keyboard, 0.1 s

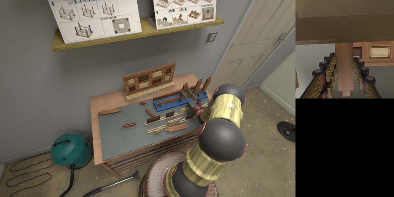R 311 790 693, -32 0 95, -95 0 -32, 35. Camera 945, 0 79 61, 100 0 0

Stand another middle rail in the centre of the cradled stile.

> z15
